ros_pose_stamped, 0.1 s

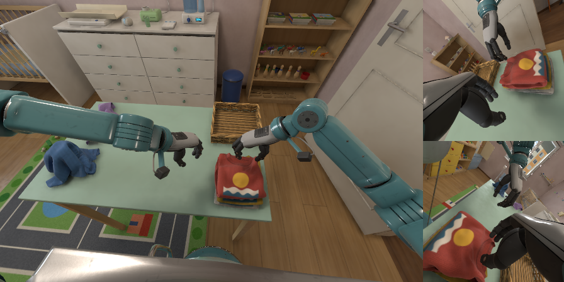R 432 -91 922, 0 0 -100, 14 99 0, 42, tips 15 19 124, 21 75 125, 4 75 126. L 402 100 931, 0 0 -100, -74 67 0, 35, tips 15 -22 124, 21 -71 126, 4 -72 125. Base. Camera 136 7 1375, 61 5 -79, 9 -100 0
right_pose: {position: {x: 0.4316, y: -0.0912, z: 0.9224}, orientation: {x: 0.071, y: 0.998, z: -0.001, w: 0.002}}
right_gripper: {position: 0.0417}
right_thumb: {thumb_x: 0.0148, thumb_y: 0.0187, thumb_z: 0.1242}
right_index: {index_x: 0.0212, index_y: 0.0753, index_z: 0.1252}
right_middle: {middle_x: 0.0038, middle_y: 0.0754, middle_z: 0.1255}
left_pose: {position: {x: 0.4020, y: 0.0996, z: 0.9311}, orientation: {x: 0.405, y: -0.914, z: 0.000, w: 0.001}}
left_gripper: {position: 0.0350}
left_thumb: {thumb_x: 0.0148, thumb_y: -0.0218, thumb_z: 0.1243}
left_index: {index_x: 0.0212, index_y: -0.0714, index_z: 0.1256}
left_middle: {middle_x: 0.0043, middle_y: -0.0721, middle_z: 0.1255}
base: {forward: 0.0000, left: 0.0000, turn_left: 0.000}

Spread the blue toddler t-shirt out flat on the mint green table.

right_pose: {position: {x: 0.4267, y: -0.0837, z: 0.9252}, orientation: {x: 0.097, y: 0.995, z: 0.001, w: 0.001}}
right_gripper: {position: 0.0416}
right_thumb: {thumb_x: 0.0147, thumb_y: 0.0183, thumb_z: 0.1242}
right_index: {index_x: 0.0212, index_y: 0.0752, index_z: 0.1253}
right_middle: {middle_x: 0.0037, middle_y: 0.0751, middle_z: 0.1254}
left_pose: {position: {x: 0.3908, y: 0.1162, z: 0.9353}, orientation: {x: 0.347, y: -0.938, z: -0.003, w: 0.001}}
left_gripper: {position: 0.0348}
left_thumb: {thumb_x: 0.0146, thumb_y: -0.0220, thumb_z: 0.1243}
left_index: {index_x: 0.0212, index_y: -0.0716, index_z: 0.1257}
left_middle: {middle_x: 0.0043, middle_y: -0.0713, middle_z: 0.1252}
base: {forward: 0.0001, left: 0.0003, turn_left: 0.000}
